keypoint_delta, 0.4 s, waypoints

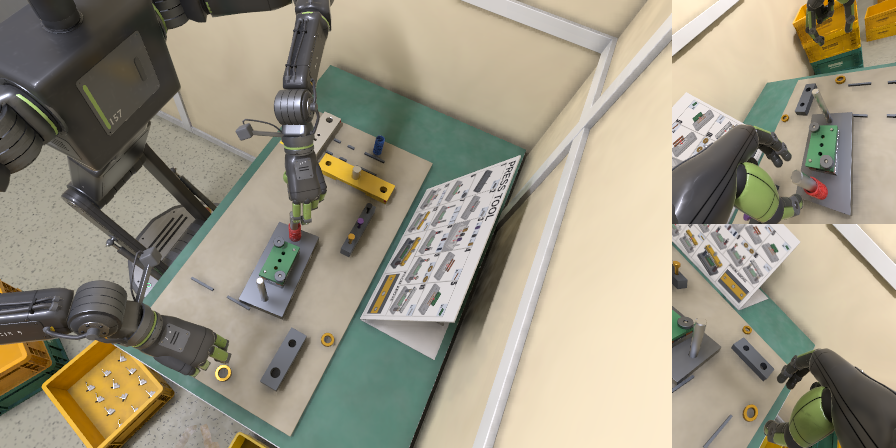R -191 790 153, 0 100 0, 96 0 -26, 48, tips 15 15 124, 24 79 126, 6 79 125, -10 40 66, -21 39 59. L -36 796 458, -7 100 -2, -30 0 95, 42, tips 15 -18 125, 24 -75 125, 6 -75 125, -10 -40 66, -21 -39 60. Base. Camera 972, 6 88 46, 100 -7 0

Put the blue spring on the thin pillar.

R500500500504500499496500502t500500500i500500500m500500500r500500500l500501499 L578491607516502511519502502t500501500i500499500m500500500r500500500l500500500
